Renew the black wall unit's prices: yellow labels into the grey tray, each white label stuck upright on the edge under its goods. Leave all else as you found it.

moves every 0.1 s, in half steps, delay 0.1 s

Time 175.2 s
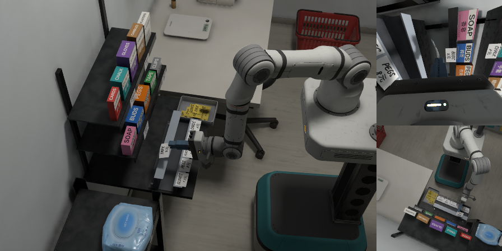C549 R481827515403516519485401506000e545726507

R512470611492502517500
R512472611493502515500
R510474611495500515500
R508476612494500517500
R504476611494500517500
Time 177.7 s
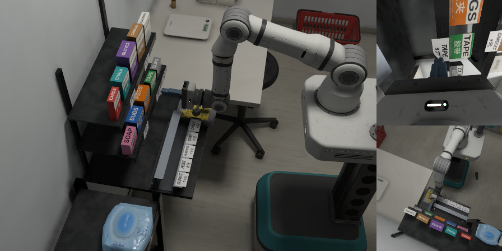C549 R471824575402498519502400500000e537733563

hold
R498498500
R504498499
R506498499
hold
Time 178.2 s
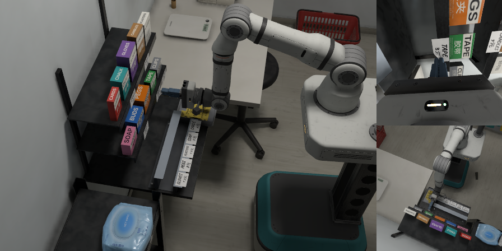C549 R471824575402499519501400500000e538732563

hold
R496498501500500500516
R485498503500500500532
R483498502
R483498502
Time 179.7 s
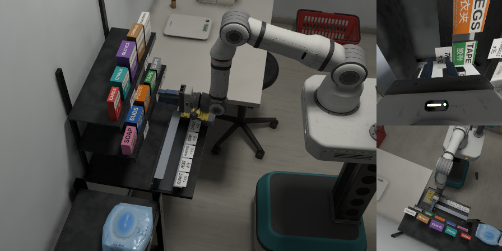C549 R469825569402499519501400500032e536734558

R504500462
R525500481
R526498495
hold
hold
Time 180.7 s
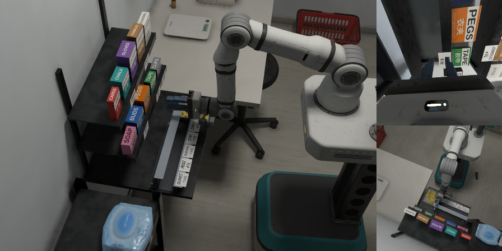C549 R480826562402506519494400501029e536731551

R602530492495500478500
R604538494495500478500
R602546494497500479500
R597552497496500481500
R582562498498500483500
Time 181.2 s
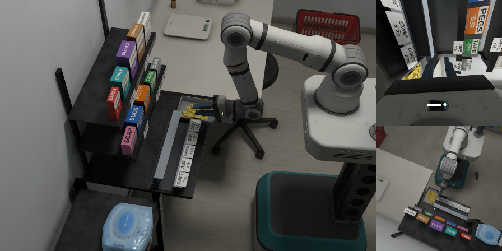C549 R506835560405526518475403505026e536731552

R562570499497500487500
R529560500498500491500
R503544503
R493528503
R496518501
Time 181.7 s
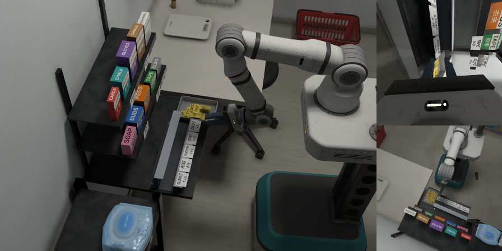C549 R516850560408534518467406506026e533745554

R496508499
R498504500
hold
hold
hold
R485502503511500498500
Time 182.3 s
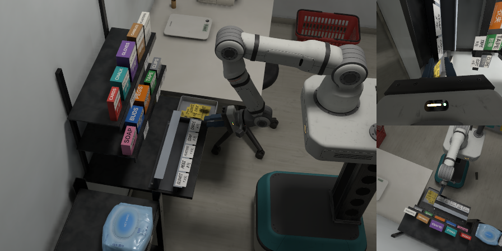C549 R515852560408534518467406506026e533747554

R470506506521500497500
R468506505521500497500
R474506505513500497500
R487502503506500499500
hold
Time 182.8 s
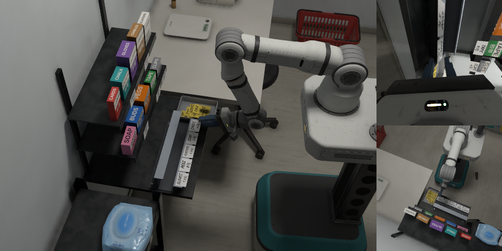C549 R509853561408534522465407494026e533746551

R500500498
R500500500500500500474
R500500500
hold
hold
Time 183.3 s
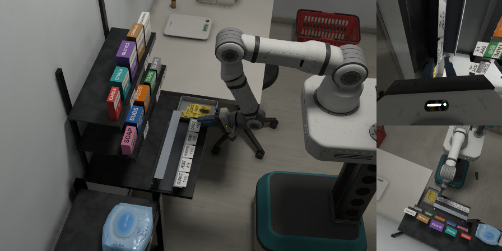C549 R509853561408533522465407493023e533746551

hold
hold
hold
hold
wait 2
R500498502
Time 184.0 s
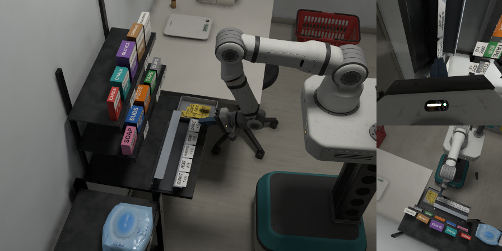C549 R509853561408533522465407493000e533746551

R500494500
R500490500
hold
hold
hold
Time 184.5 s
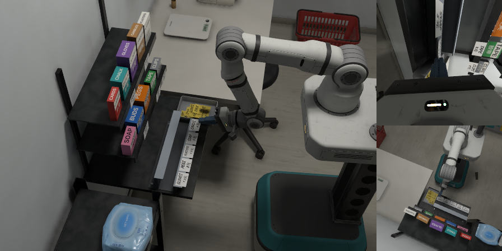C549 R509852561408533522465407493000e533745551

R500490500498500500500
R499480496496500501500
R494460490492500510500
R487440483490500518500
R474420468489500522500
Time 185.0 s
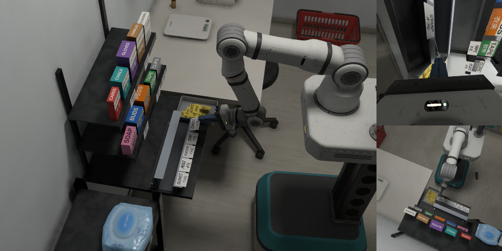C549 R508846559407530521469405498000e533741550

R466410451489500522500
R458408441489502520500
R454412439490502518500
R452414438492500517500
R451416436493500515500
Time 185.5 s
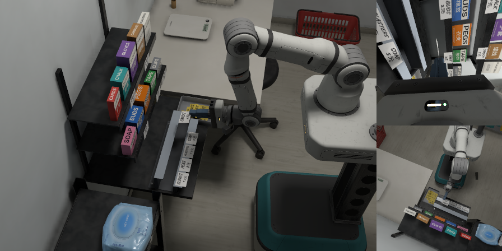C549 R498823546403515519486401507000e538725535

R451418434495500513500
R450420432495500511500
R449422433495500511500
R449422433495500511500
R447424433495500511500
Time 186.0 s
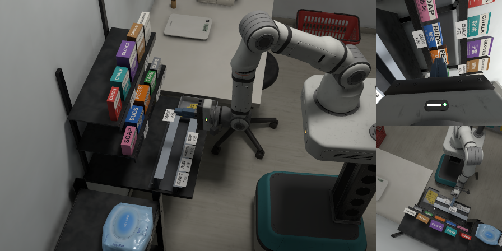C549 R485802529402505519498401512000e549709521

R445422435495500513500
R442422436495500513500
R440424438495500513500
R438428439497500516500
R434434446498498518500
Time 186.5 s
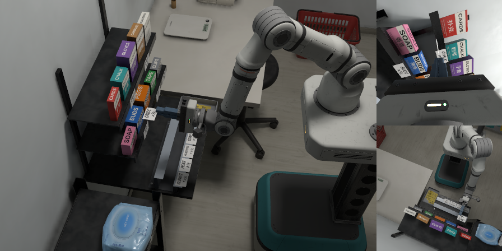C549 R470782512402494520509402517000e558700514

R438452464498498518500
R447470482500500516500
R460490495
R473502502
R487514505502498500500
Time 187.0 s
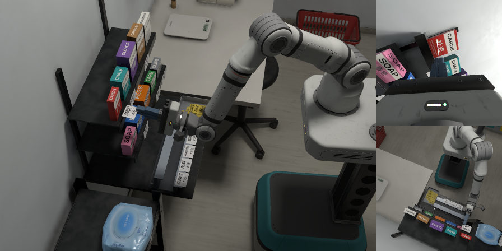C549 R456774505404482520521404517000e556703512

R493522503506500499500
R496528499515502497500
R498530500521504497500
R496530501524504495500
R489530502522504495500
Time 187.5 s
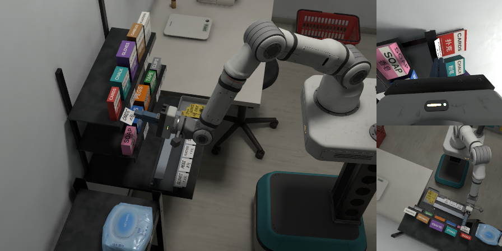C549 R454780505403482519519402505000e552709511

R485520503514502493500
R485510505504500491500
R485500505499500487500
R485498505498500483500
R487498503496500481500
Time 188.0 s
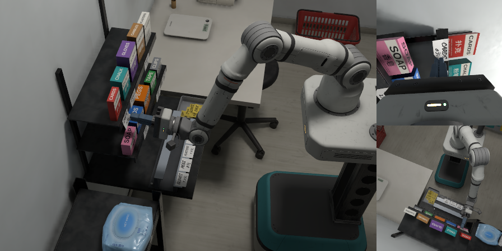C549 R450784506402489519511401498000e550711512

R491498502496500483500
R491498502
R491498502499502496500
hold
hold
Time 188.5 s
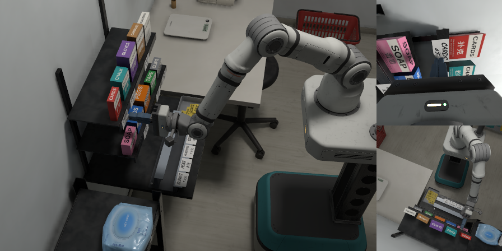C549 R450784506402500519500400500000e553706513

R498498502500500502500
R504498499
R506498499
hold
hold
R496498501500500502516
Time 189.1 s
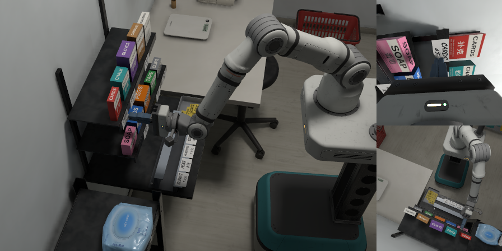C549 R450784506402500519500400500000e553705513

R487498503500500502532
R485498505
R485500503500500500500
hold
hold
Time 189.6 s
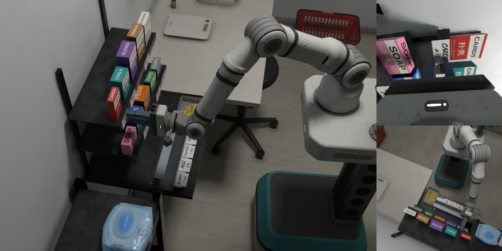C549 R448784507402500519500400500027e553706514

hold
hold
R497506497
R494512489
R492512472
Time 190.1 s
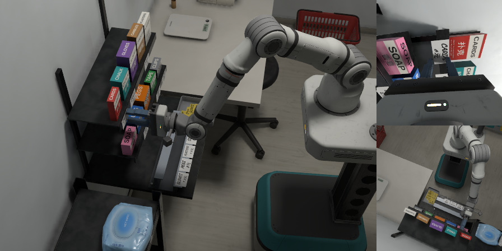C549 R448784506402499519501400500032e552707514

R487508456
R487502448
R489502448
R507500461
R527500481
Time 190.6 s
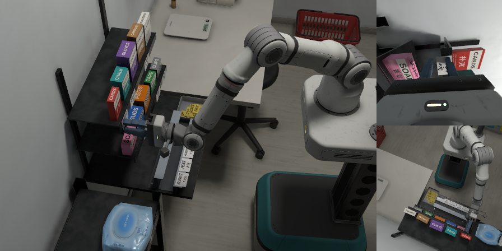C549 R446785496402499519501400500032e552710508

R526498495
hold
R500500500
hold
hold
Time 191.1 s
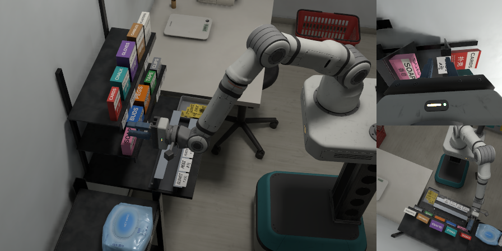C549 R450785494402499519501400500032e554709506

hold
R530508503499500494497
R562518508497500487500
R585532523497500485500
R588548538497500485500
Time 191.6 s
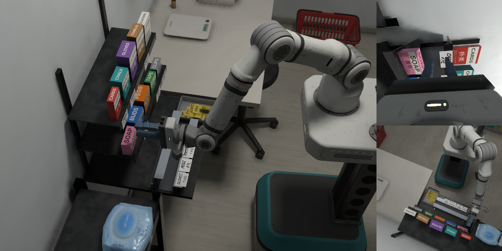C549 R458787495402505519495400501029e556706506

R583560549497500485497
R578564556497502485500
R575566560497502487500
R573568561498500489500
R570568563498500491500
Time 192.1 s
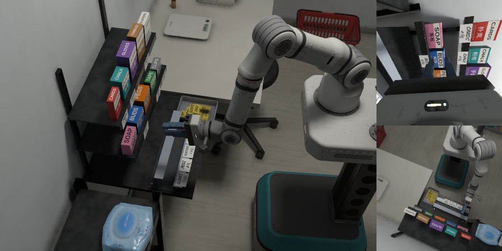C549 R479803509403518519483402503026e557703508

R568568564498502491500
R566570564498502491500
R566570564498500491500
R566570564498500491500
R564570563498500491500
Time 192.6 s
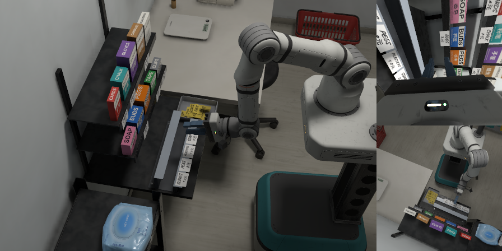C549 R497822526405525518475403505026e549713513

R562572561500500492500
R560576560500500492500
R553580557498500491500
R542580550497502493500
R520568531
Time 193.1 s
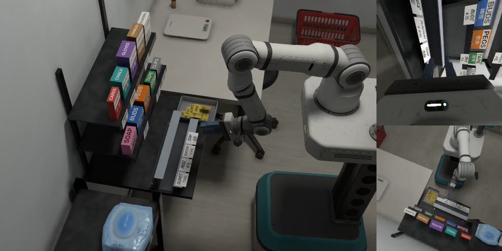C549 R512841541407533518468406506026e537732524

R500550510500500498500
R492530500
R496516501
R498508502
hold
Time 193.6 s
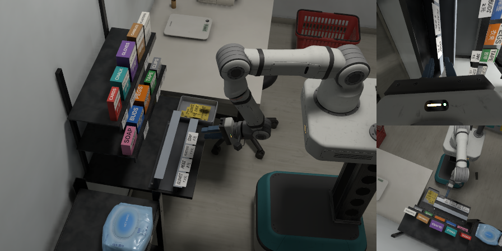C549 R513851544408534518467406506026e533745529

R500502500
R500500500
hold
hold
R485502503511500498500
R470506506519500496500
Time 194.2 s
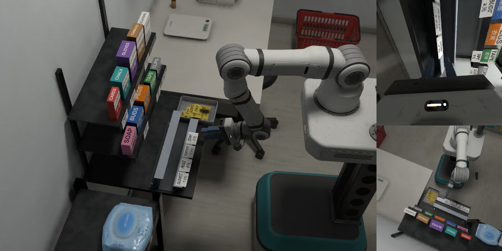C549 R512852544408534518467406506026e533745529

R468506505521500497500
R476504505515500497500
R487502503
hold
hold
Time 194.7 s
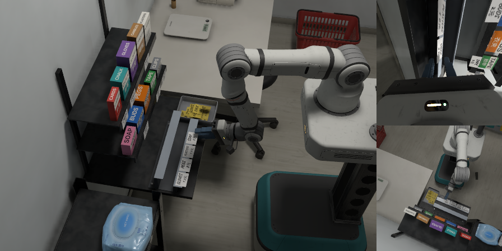C549 R506853545409533523464407494026e534745529

R500500500500500500474
hold
hold
hold
hold
hold
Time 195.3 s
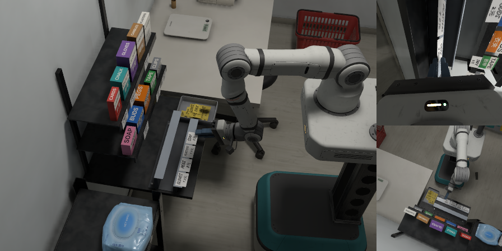C549 R506853545409533523464407494003e534745529

hold
R500500500
R500498500
R500494500
R500490500
R500492500
